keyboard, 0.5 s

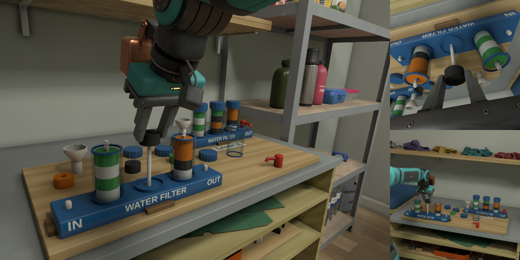R -70 117 431, -29 88 38, -79 0 -61, 35. Camera 267, 1 25 97, 100 -5 0

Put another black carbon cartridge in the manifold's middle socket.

> f63 x6
